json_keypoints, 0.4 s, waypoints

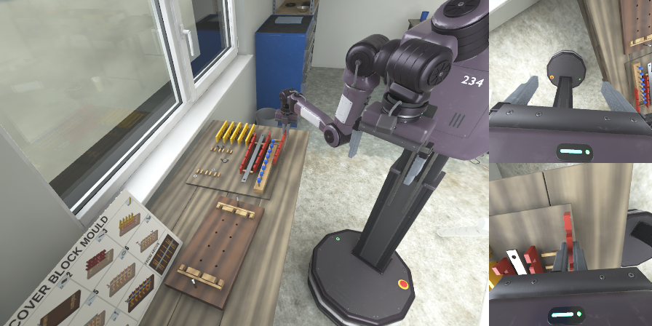R -59 -610 62, 0 0 -100, -44 90 0, 8. L 375 -24 479, 0 0 -100, 0 -100 0, 110. Base. Camera 845 84 854, -49 -57 -66, -72 69 -5
{"right": {"points": [-59.0, -609.8, 181.6, -53.2, -622.4, 61.6, -65.6, -597.4, 61.6]}, "left": {"points": [375.7, -24.6, 599.0, 375.5, -89.3, 478.8, 375.5, 40.7, 479.1]}, "base": [0.0, 0.0, 0.000]}

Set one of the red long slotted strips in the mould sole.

{"right": {"points": [-18.2, -591.8, 247.2, -13.9, -600.7, 127.2, -22.7, -582.7, 127.3]}, "left": {"points": [375.8, -23.9, 598.9, 375.7, -88.8, 478.9, 375.7, 41.2, 479.0]}, "base": [0.0, -0.1, 0.000]}
